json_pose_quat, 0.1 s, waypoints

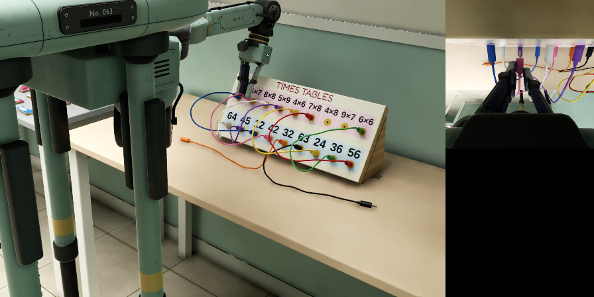R 785 162 173, -33 0 -94, 0 -100 0, 13. Base. Camera -420 -721 636, 71 57 -40, 64 -77 3
{"arm": {"position": [0.785, 0.162, 0.173], "rotation": [0.000, 0.986, 0.000, -0.169], "gripper": 0.013}, "base": [0.000, 0.000, 0.000]}

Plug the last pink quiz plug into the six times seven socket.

{"arm": {"position": [0.793, 0.162, 0.168], "rotation": [0.001, 0.986, 0.001, -0.169], "gripper": 0.000}}
